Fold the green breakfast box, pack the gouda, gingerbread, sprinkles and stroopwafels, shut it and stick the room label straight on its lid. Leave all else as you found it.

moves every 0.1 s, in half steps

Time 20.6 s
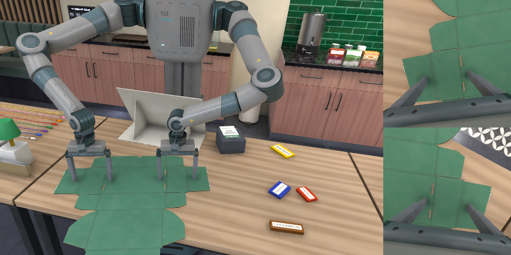C529 R409680458500600500400500493128e356563502 L493681464500600500400500493128e569576465

R542512485501510502500 L545508445499514498500
R551512480500514500500 L553508436499514498500
R554512480500514500500 L554508434499514498500e524480498
R555512481501514502500 L554508434499514498500e524480498
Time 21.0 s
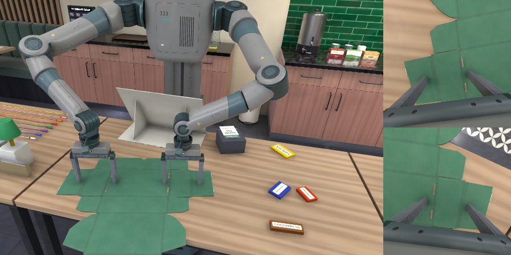C529 R415680455500600500400500500127e361565499 L500681456500600500400500501128e574573465

R554512483501514502500e543514468 L553508436499514498500e523482499
R551510482500514500500 L550508438499512498500e521486500
R539504487 L537502455e517488501
R520494496500506500460 L526490475499504498460e513486500
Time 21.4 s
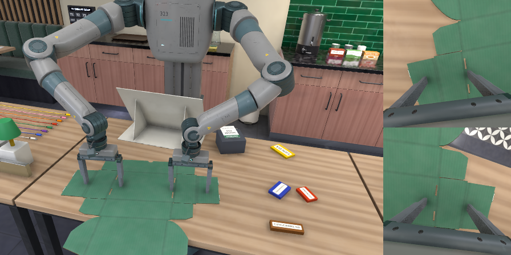C529 R422680452500600500400500507128e366566495 L507681446500600500400500508128e578570465

R492468499502502499460 L528466489498502501460e530474501
R460444506500500497460 L543442497500500503460e554458504
R417436511499498493460 L574434503499500508460e589452518
R385446517498498489460 L604446508501498510470e615458535
